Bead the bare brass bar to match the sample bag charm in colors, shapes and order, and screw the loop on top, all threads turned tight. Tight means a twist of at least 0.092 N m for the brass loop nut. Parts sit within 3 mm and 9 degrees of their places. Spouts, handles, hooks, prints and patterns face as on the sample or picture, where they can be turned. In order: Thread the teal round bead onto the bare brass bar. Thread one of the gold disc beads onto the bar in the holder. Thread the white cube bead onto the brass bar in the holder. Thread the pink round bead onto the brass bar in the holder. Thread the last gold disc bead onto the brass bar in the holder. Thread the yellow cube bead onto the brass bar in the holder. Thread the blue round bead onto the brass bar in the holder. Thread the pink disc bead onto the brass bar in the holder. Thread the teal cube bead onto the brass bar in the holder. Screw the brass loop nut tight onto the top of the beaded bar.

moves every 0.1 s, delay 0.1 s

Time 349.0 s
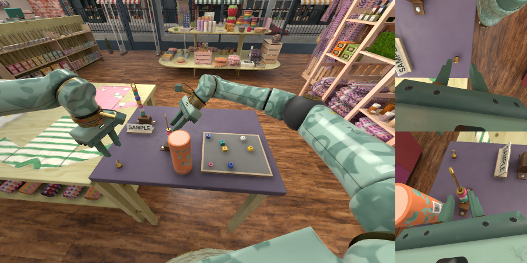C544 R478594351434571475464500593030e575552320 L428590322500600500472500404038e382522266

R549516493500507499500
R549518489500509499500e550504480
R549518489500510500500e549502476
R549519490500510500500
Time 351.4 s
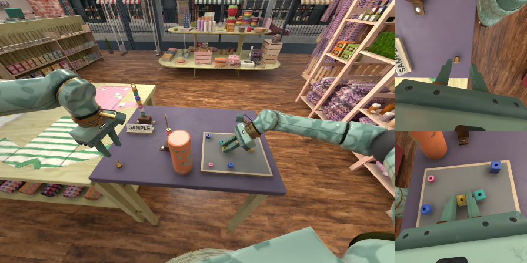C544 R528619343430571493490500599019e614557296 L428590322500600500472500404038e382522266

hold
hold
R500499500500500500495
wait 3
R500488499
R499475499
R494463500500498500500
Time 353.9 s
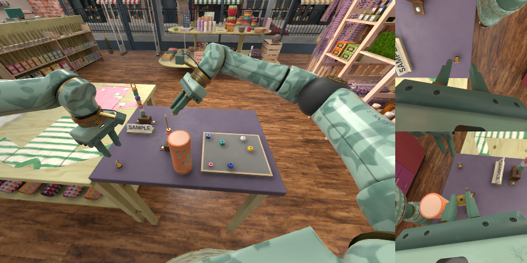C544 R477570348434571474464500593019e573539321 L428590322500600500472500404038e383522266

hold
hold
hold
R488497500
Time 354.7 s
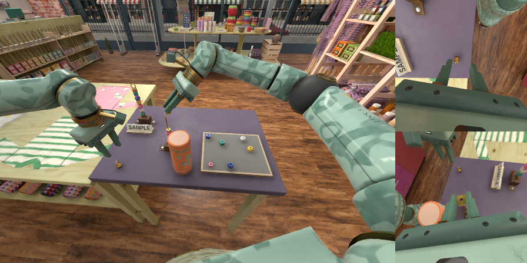C544 R470569348435571474464500593019e566539322 L428590322500600500472500404038e383522266

R498504500
R499506499
R499508499
R500510499
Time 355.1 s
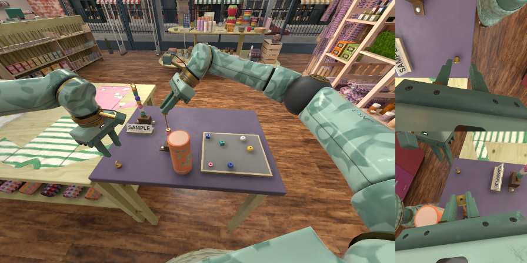C544 R468571348434571474464500593019e565540322 L428590322500600500472500404038e382522266

R501512500
R501516500
R500522500
R500526499
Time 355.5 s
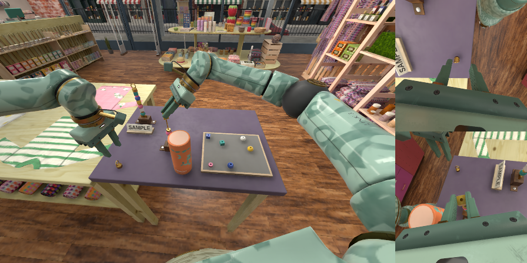C544 R468578348434571474464500593019e565544322 L428590322500600500472500404038e382522266

R500527499
R500522500
R500516500
R501509500
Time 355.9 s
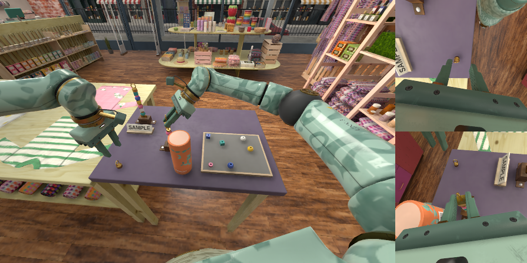C544 R468588348434571474464500593019e564549322 L428590322500600500472500404038e382522266

R501504500500500500513
hold
R500500499
hold
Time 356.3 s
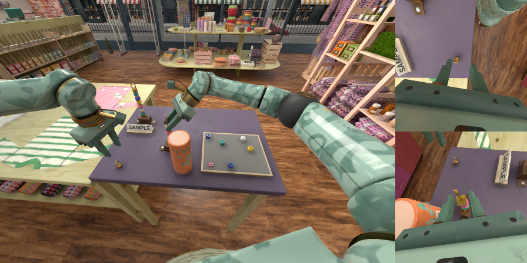C544 R468590348434571474464500593032e565550322 L428590322500600500472500404038e382522266

hold
hold
R510498503
R521498506
R533501505
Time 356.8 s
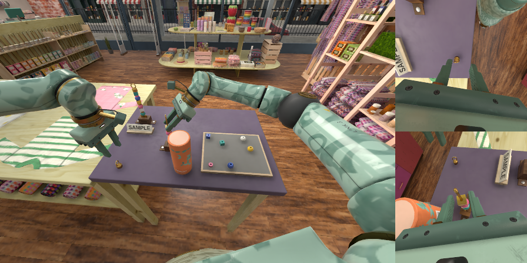C544 R471589349434571474464500593032e568550321 L428590322500600500472500404038e383522266

R541506499500500500503
R544512488
R544517478500500500503
R543519474
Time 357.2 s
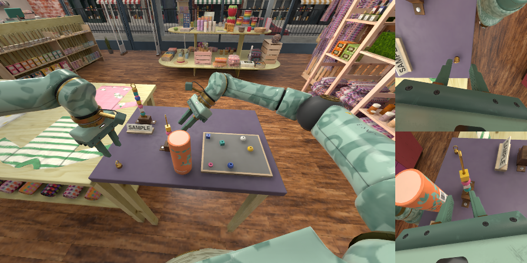C544 R487593347434571474464500593038e585552317 L428590322500600500472500404038e382522266

R542520474
R542520474500499499500
R542520473
R543520473
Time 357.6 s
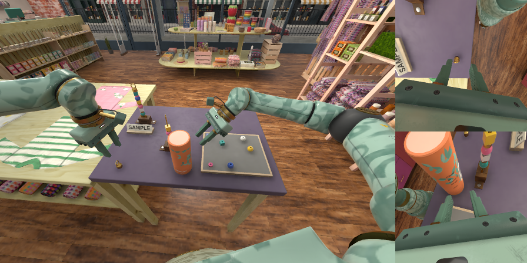C544 R505601336434571475464500593038e603555307 L428590322500600500472500404038e382522266

R543520475500500500500
R542520477
R539519479
R532515483
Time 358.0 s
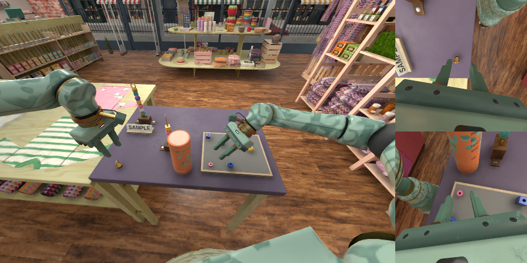C544 R523610326434571475464500593038e616555295 L427590322500600500472500404038e382522266

R523511488
R513506494
hold
hold
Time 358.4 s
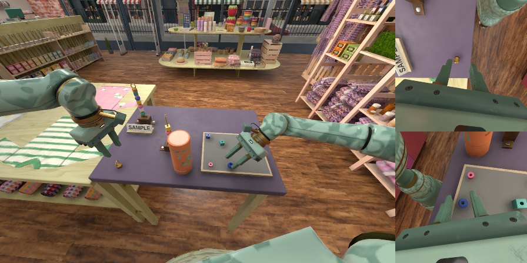C544 R531614322434570475464500593038e620554290 L427590322500600500472500404038e382522266

hold
R500506499
R500513499
R500514500e497502503
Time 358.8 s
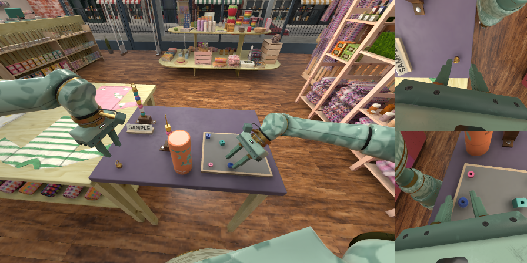C544 R531615322434571474464500593038e620555290 L428590322500600500472500404038e382522266

R500511500
R500507500
R500504499
hold
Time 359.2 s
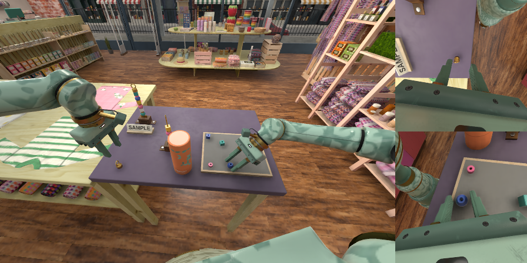C544 R531620322434570474464500593038e619556291 L428590322500600500472500404038e382522266

hold
R500500500500500500483
hold
hold
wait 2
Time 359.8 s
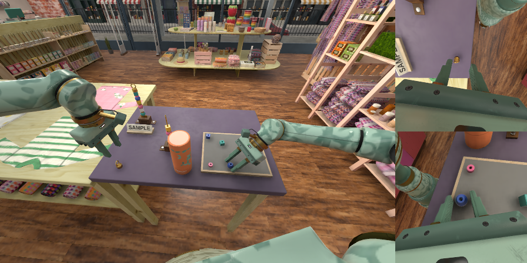C544 R531620322434570474464500593038e619556291 L428590322500600500472500404038e382522266

hold
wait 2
R500499499501500500495
hold
hold
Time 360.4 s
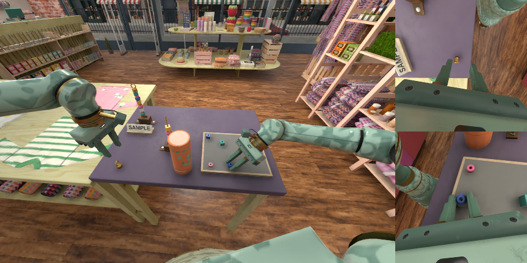C544 R531620322434571475464500593024e619556291 L428590322500600500472500404038e382522266

hold
R500486500
R499472501
R493459504
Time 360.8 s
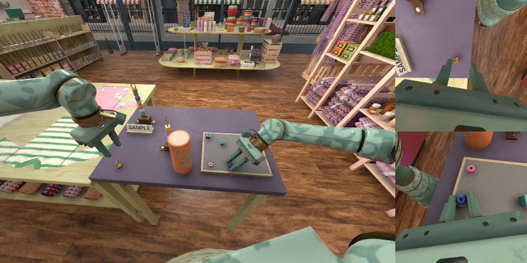C544 R531616322434571475464499593024e620554290 L427590322500600500472500404038e382522266

R484454508
R473456515499499500500
R465462521
R460466524
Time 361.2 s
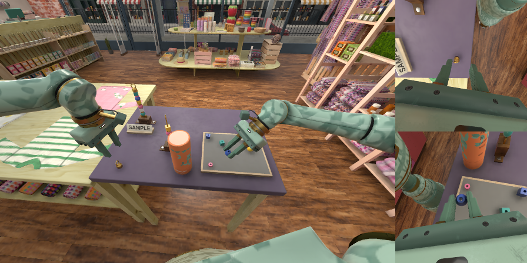C544 R523599327435571474463500593024e614551298 L427590322500600500472500404038e382522266

R459467524
R459467523
R459467523e464487527
R458468523e460486526
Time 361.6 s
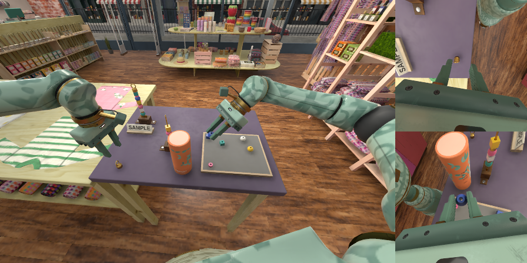C544 R506585337435571474463501593024e599547311 L427590322500600500472500404038e382522266

R456470522500500501500e458486523
R455474518
R455479514
R461486509
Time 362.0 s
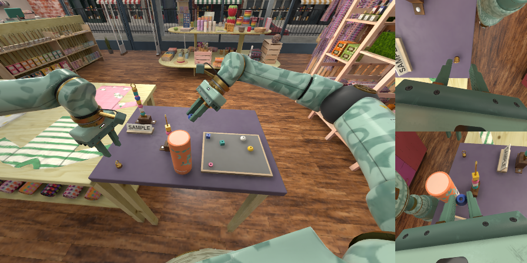C544 R488573346435571473463501593024e580541319 L428590322500600500472500404038e382522266

R470492504
R484497501
hold
hold
